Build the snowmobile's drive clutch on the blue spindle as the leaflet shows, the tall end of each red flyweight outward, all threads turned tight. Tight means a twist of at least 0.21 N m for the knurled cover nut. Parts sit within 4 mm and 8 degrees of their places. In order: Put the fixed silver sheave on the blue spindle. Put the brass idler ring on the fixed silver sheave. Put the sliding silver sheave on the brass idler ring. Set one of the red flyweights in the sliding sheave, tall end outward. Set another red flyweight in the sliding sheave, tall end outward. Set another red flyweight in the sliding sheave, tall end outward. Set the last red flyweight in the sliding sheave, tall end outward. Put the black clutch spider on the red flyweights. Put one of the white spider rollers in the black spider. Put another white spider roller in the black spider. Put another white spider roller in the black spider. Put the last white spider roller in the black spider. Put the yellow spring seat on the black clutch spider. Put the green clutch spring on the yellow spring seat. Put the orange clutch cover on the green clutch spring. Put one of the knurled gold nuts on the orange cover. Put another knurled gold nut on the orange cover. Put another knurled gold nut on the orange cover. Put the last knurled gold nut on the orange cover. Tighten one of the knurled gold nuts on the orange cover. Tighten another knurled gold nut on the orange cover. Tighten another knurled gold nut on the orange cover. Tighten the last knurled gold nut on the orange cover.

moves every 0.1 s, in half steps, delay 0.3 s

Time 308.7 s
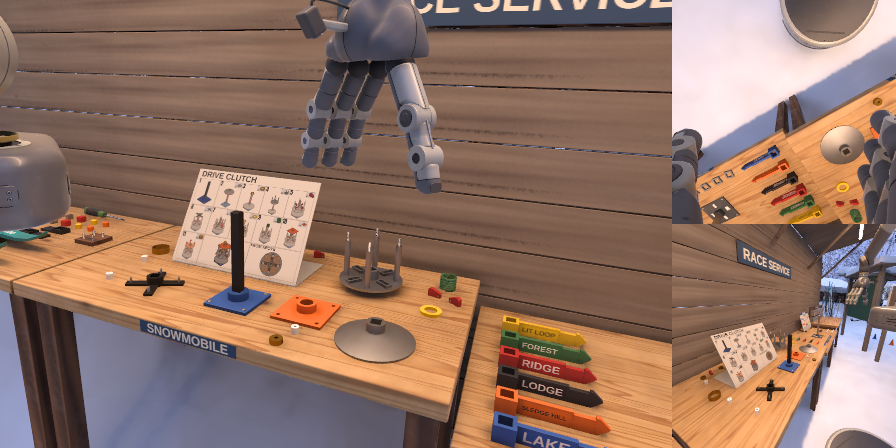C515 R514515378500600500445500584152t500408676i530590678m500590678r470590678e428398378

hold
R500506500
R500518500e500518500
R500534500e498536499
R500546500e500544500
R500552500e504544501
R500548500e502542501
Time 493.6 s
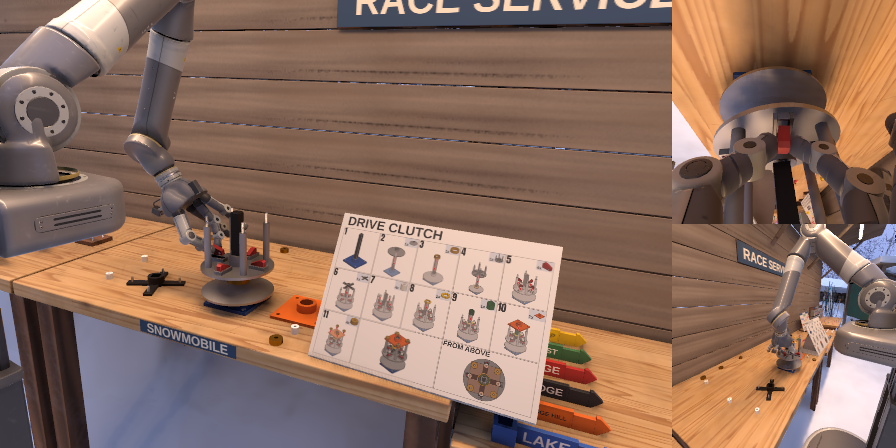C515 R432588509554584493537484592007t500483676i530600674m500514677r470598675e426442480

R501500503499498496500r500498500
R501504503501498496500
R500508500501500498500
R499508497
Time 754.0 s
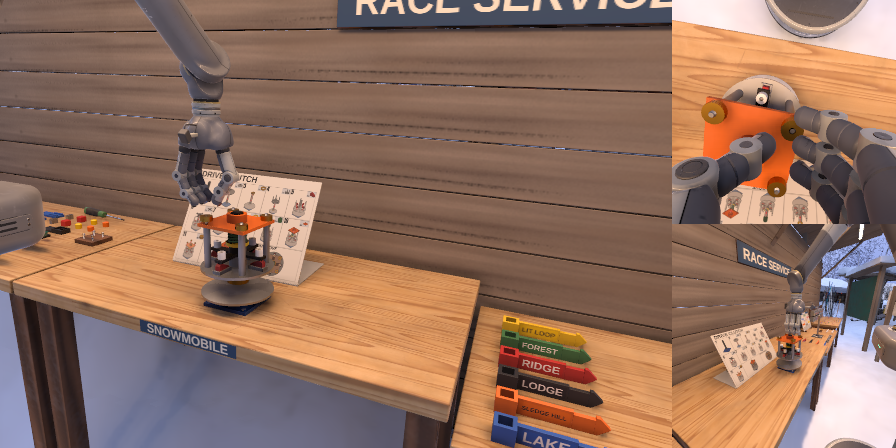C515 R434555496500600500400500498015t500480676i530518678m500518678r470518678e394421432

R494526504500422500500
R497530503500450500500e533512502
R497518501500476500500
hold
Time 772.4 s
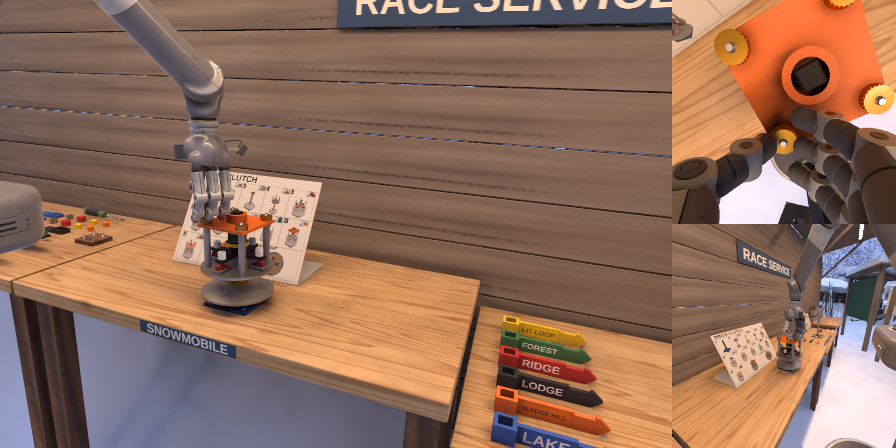C515 R432564497499600501539501408015t500481674i530515677m500519678r470516677e367432457

R498510499498614499500
R498510499498614499500
R498510499498614499500
R498510499500614500500
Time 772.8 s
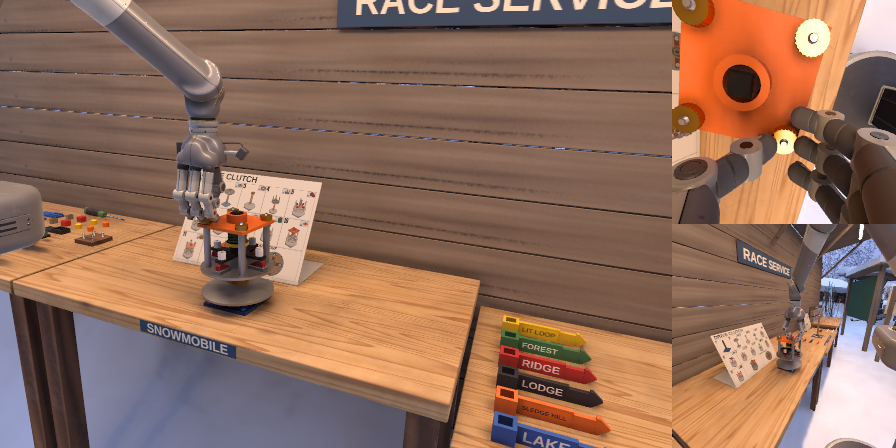C515 R432564497500600500455500411015t500481674i530515677m500520678r470516677e356440464

R497510501499616502500
R497502501499584502500
R499490502500536500500e491506501
R501488498500480500500e512472483
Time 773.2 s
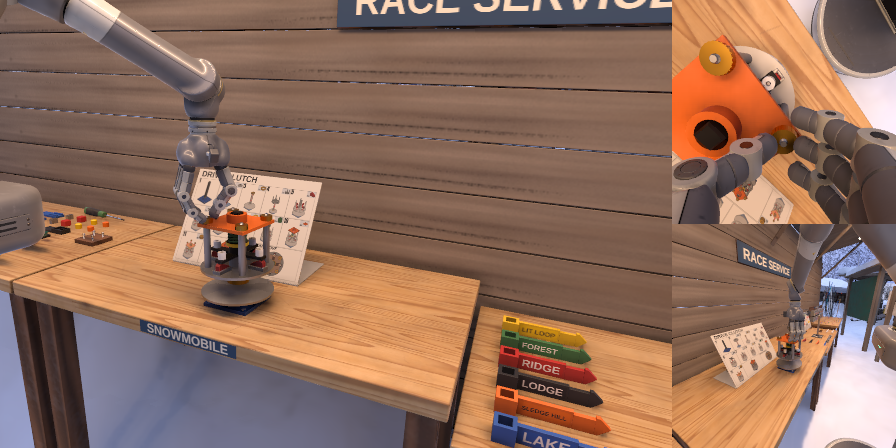C515 R432564497500600500403500478015t500481674i530515677m500519678r470516677e346453472

R501492496499424502500t500502500e531450473
R501498498499396502500t500497501i500503501r500502501e542442466
R500500500500388500500
R500500500500386500500t500497501r500502501
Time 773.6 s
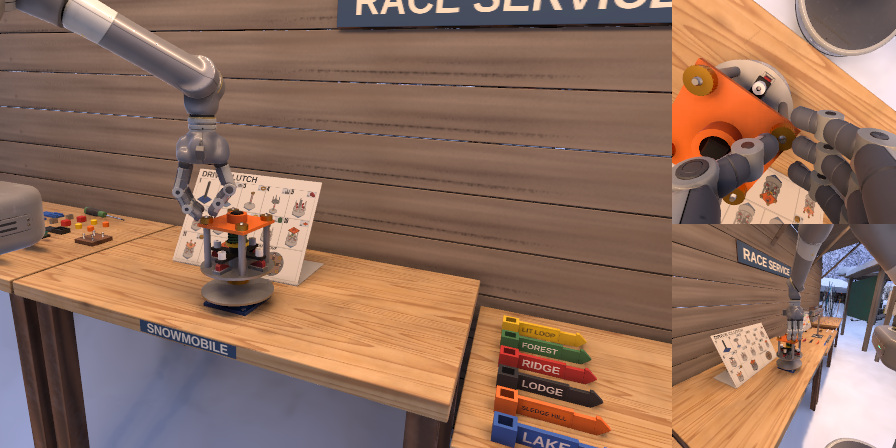C515 R432562497500600500406500466011t500483674i530515677m500518678r470516677e348449470

R500498500500388500500
R502500501502388501500
R503500499502388501500
R503500499500388500500
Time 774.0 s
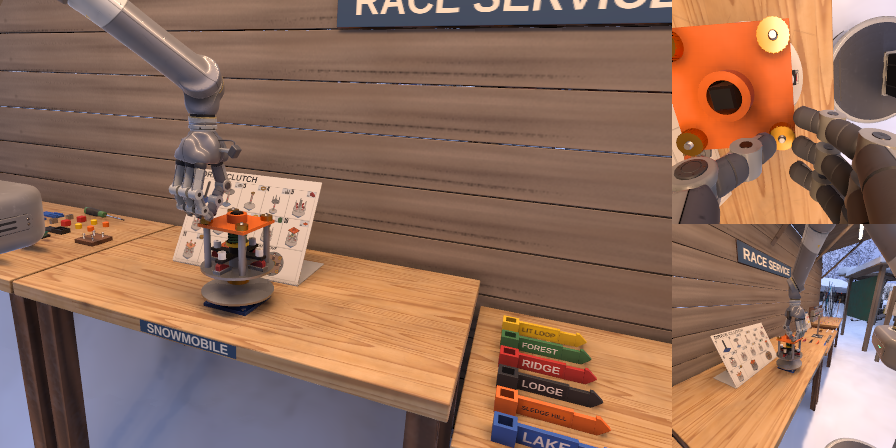C515 R432562497500600500465500406014t500480675i530517678m500518678r470518678e358437462

R500500500500388500500
R502500501500388500500
R502498501500388500500
R502498501500388500500
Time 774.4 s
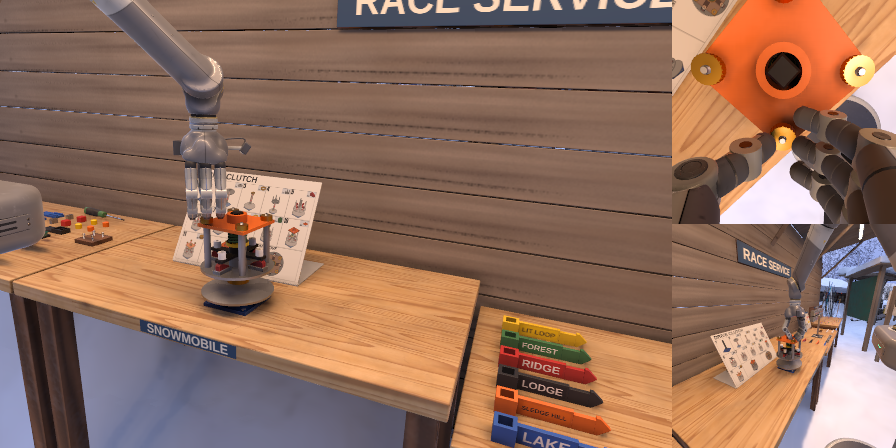C515 R432562497500600500549500413014t500480675i530517678m500518678r470518678e369430454

R500500500500388500500
R499502502499388502500
R499500502499388502500
R500500500502388501500
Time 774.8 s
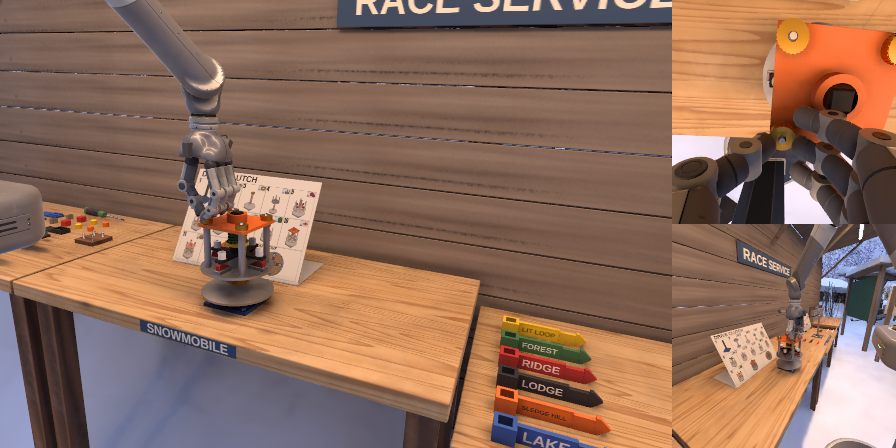C515 R433562497500600500598500482014t500480675i530517678m500518678r470518678e377427449

R500500500502388501500
R500500500500388500500
R499500502500388500500
R497500501499388502500
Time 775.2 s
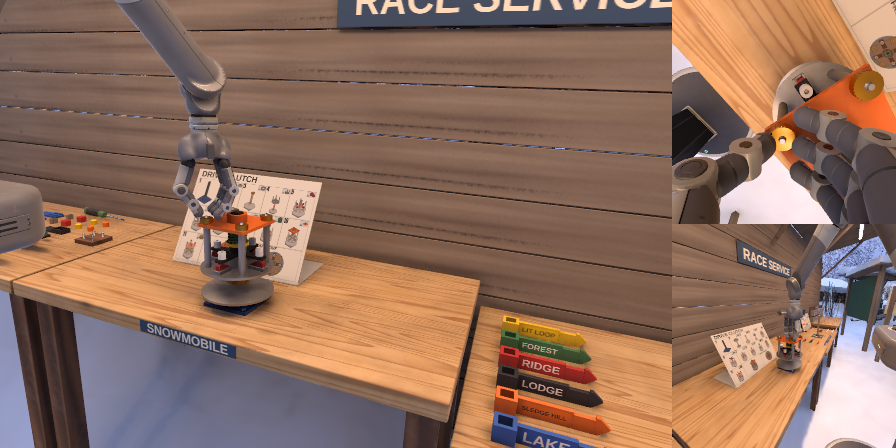C515 R433562497500600500577500564014t500480675i530517678m500518678r470518678e384425444

R498500499499390502500
R500500500500394500500
R500500500500394500500
R498500499500392500500
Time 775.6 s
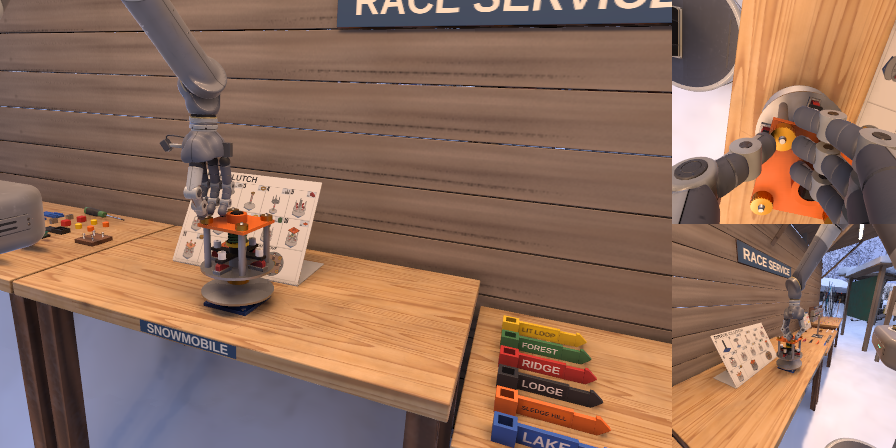C515 R432562497499600500502500600014t500480675i530517678m500518678r470518678e390424440

R498500499500392500500
R501500498500394500500e517500489
R501500498500394500500
R498500499499392502500
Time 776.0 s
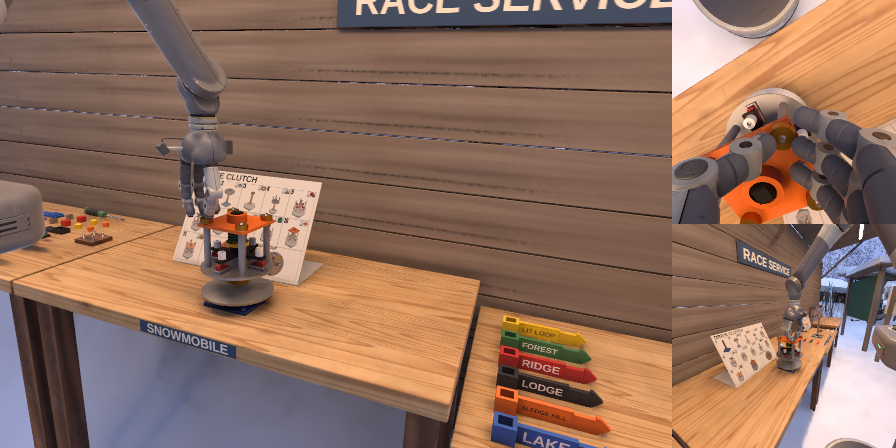C515 R432562497500600500427500569014t500480675i530517678m500518678r470518678e395424437

R499500497499392502500
R501500498500394500500
R501500498500394500500
R500500500500400500500
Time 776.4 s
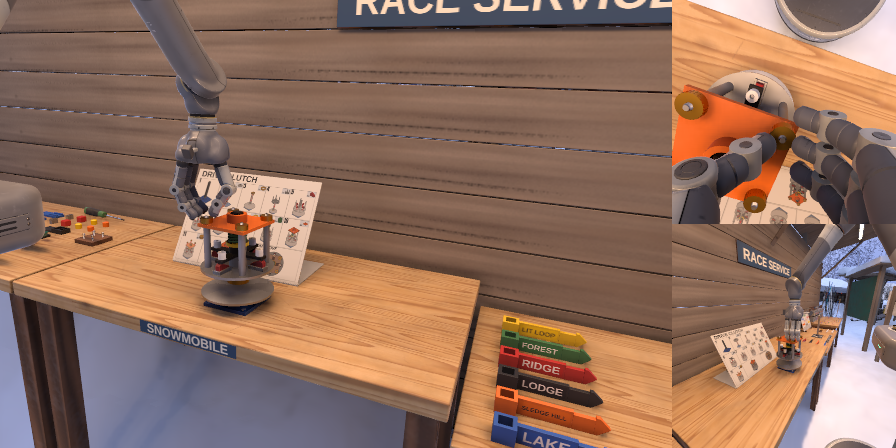C515 R432562497499600500400499493014t500480675i530517678m500518678r470518678e400424434

R502500501502438501500
hold
R498500499500498500500
hold
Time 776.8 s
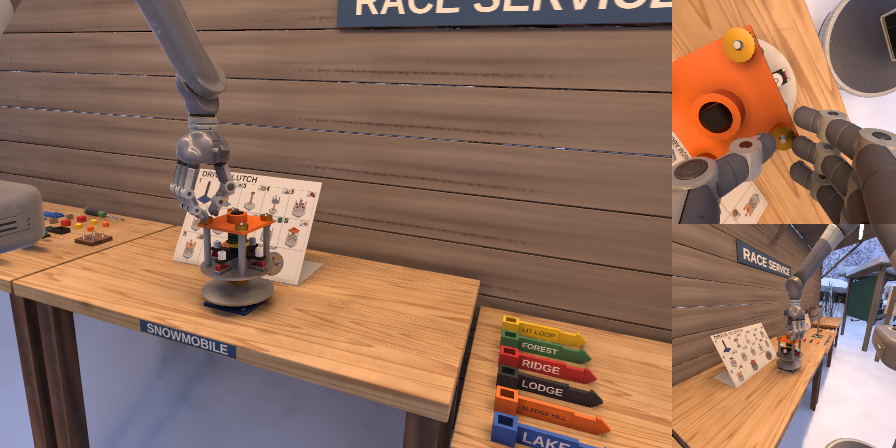C515 R432562497500600500427500432014t500480675i530517678m500518678r470518678e404425431

R500502500
R501512498
R500520500500508500500
R499516502500546500500
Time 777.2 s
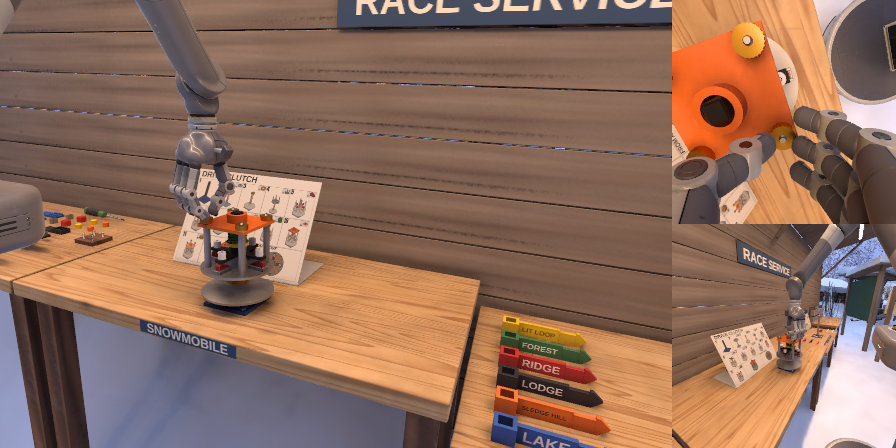C515 R432562497500600500428500431014t500480675i530517678m500518678r470518678e404425431

R498512499500588500500t500499501m500500501
R499512502500606500500
R499512502497610501500
R500510500497610501500
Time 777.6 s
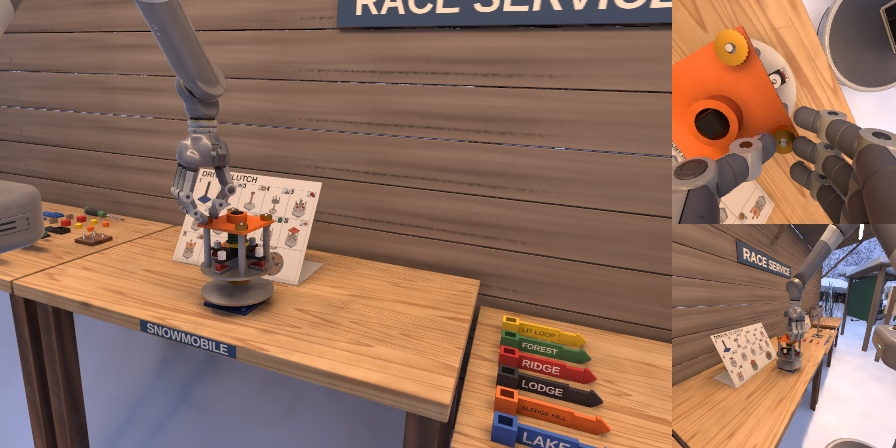C515 R432563497500600501409500459014t500481675i530517678m500518677r470518678e403425433

R498510499500608500500m500498500e472502524
R499510497500610500500t500498502
R498510499499610502500m500497500
R500510500499610502500t500498502
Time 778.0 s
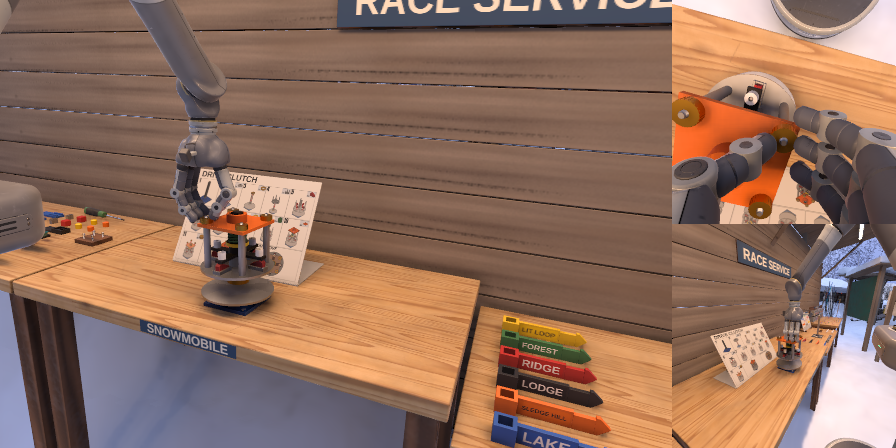C515 R432564497500600500408500540016t500481675i530517678m500520679r470518678e397425437

R498512499500612500500m500497499
R498512499500614500500m500496499
R500510500499614502500
R500510500499616502500
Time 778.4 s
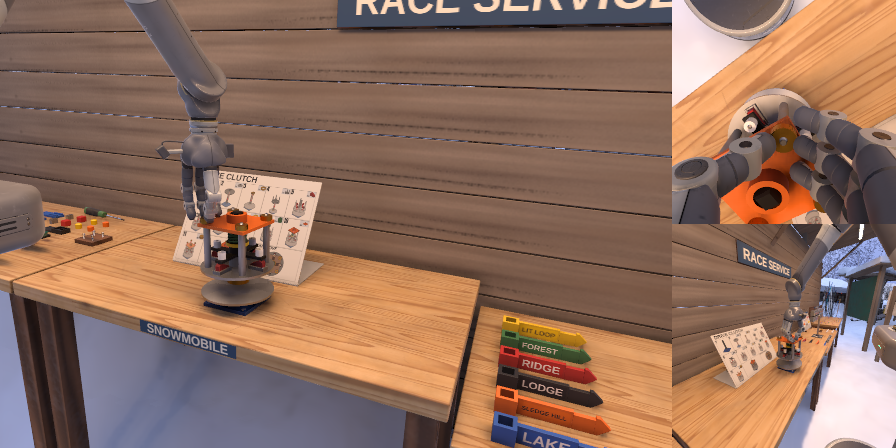C515 R433564497500600500469500595016t500480676i530517678m500519679r470518678e392425441

R500510500500616500500m500496499
R505510498500616500500
R503510497500614500500t500503499e467510526
R503508497500614500500m500495499r500502501
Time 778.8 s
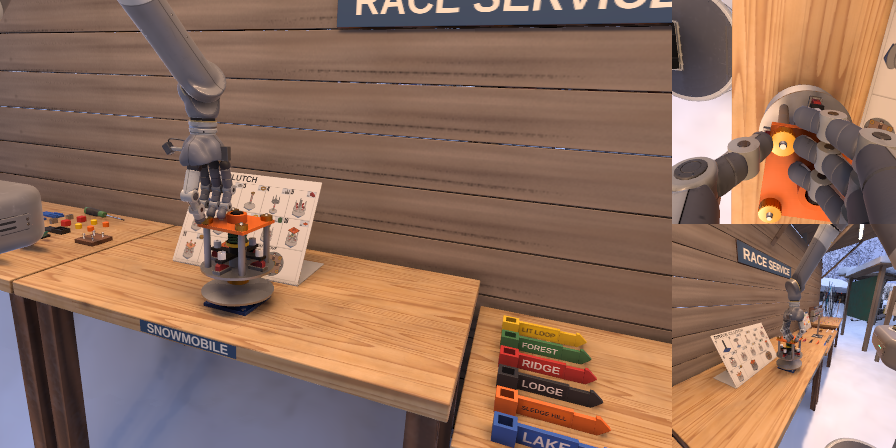C515 R432564497500600500553500585019t500477677i530517678m500519679r470515677e386426445

R501508496500614500500
R501508496500616500500t500504498
R501508496498616499500t500505498
R499508497498614499500t500506498m500494498
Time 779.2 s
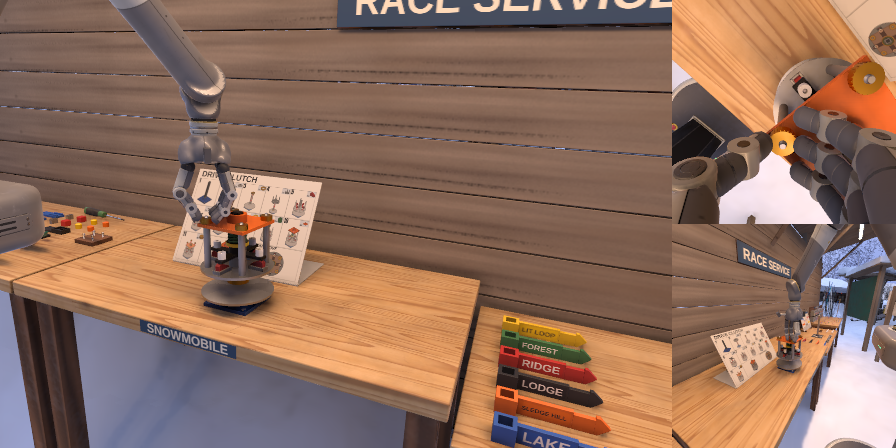C515 R433564497500600500599500514019t500477677i530517678m500519679r470518678e379427449

R499508497500614500500i500505502
R499508496500616500500t500506499i500508503
R499508496497616501500i500509503
R498506499497614501500t500507498i500504501m500493498e451536540
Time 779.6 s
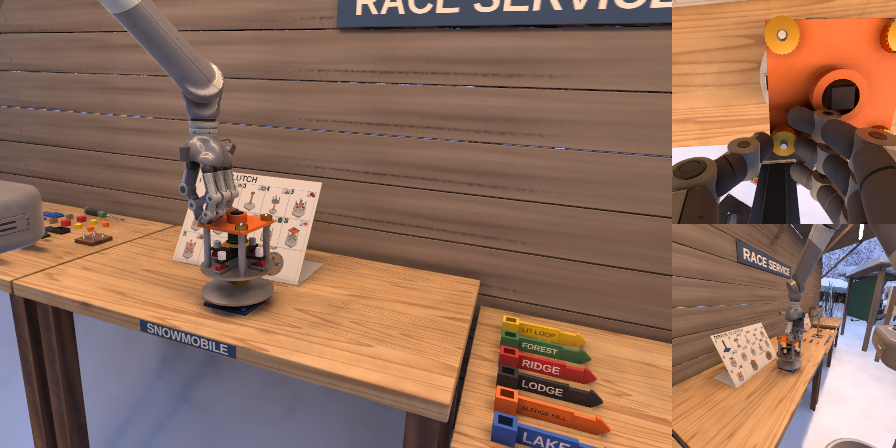C515 R433564497500600500575500434019t500478676i530512676m500520678r470518678e371430454

R496508499500614500500i500500499m500492498
R496508499500616500500
R496506499500616500500t500507498i500499500
R497508501498614499500t500508498m500491498
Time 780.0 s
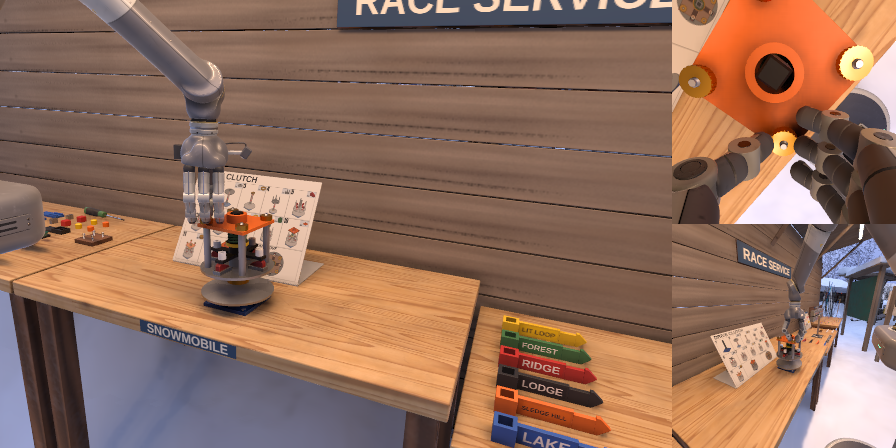C515 R433564497500600500497500400019t500478676i530519678m500520678r470518678e361437462

R497508501497614501500t500508497
R498508499500616500500t500509497m500489497
R501508496500616500500
R499498497500586500500m500489497e466558530
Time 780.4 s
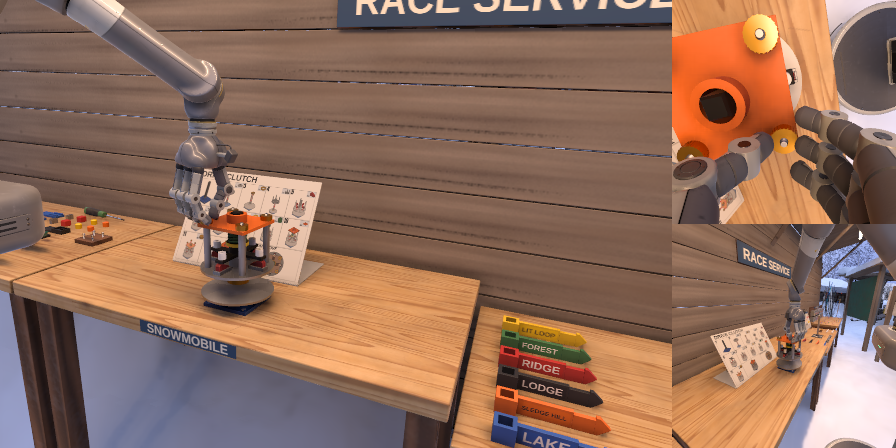C515 R432564497500600500422500438019t500478676i530519678m500520679r470518678e350448470

R499488497497540501500m500489497e474540518
R499486497m500492497e486520508
R499492497t500504499m500497499e495508502
Rt500497501m500503501
